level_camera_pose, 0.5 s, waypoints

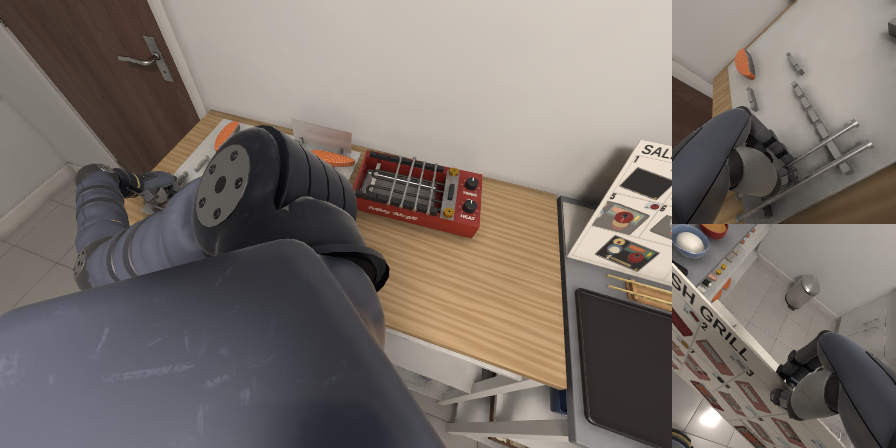R 462 312 -318, -19 98 8, 89 21 -40, 0, tips 15 39 125, 22 54 125, 5 50 126, -12 46 121, -27 50 109. L -448 667 519, 0 100 0, -34 0 -94, 0, tips 15 -38 125, 16 -54 126, 6 -43 73, -10 -40 65, -21 -39 59. Base. Head 73 56. Camera 696, 0 83 56, 100 0 0
R615578170481598508589521460000t500500500i500500500m500500500r500500500l500500500 L388667380500600500466500406000t500500500i500500500m500500500r500500500l500500500 B500500500 E500500

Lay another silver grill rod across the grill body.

Rt499516494i499490496m499495498r501497498 L388665380t501490497i502510497m500500494r500500495l501500496
